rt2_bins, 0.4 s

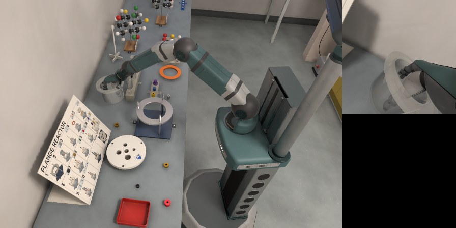R 646 -382 133, 1 -1 -100, 83 -56 1, 78, tips 16 2 127, 21 99 126, 7 93 127. Base. Camera 496 721 1173, -11 -66 -74, -99 11 5

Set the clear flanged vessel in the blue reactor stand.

0 82 157 179 128 129 126 0 129 129 130 129 132 127 125 129 128 128 128 128
